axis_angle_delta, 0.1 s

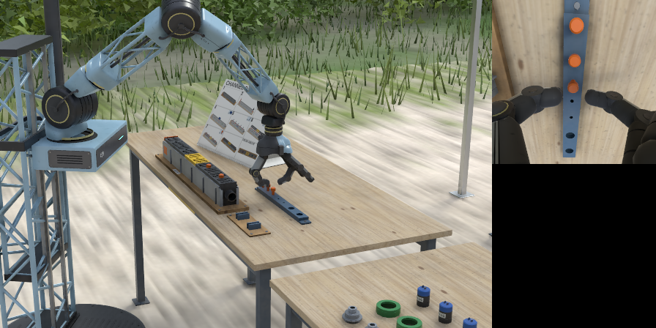R 699 150 53, 1 1 -100, 86 52 1, 29, tips 0 -28 158, 30 125 157, 0 25 160, -30 124 157. Base. Camera 990 -2410 925, -14 94 -30, 99 15 0

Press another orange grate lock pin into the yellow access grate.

position: 0.0 0.0 -0.6; gripper: 2.1; thumb: 0.0 0.5 0.0; index: 0.0 -0.1 0.1; middle: 0.0 -0.4 0.0; ring: 0.0 0.0 0.0
base: 0.0 0.0 0.0
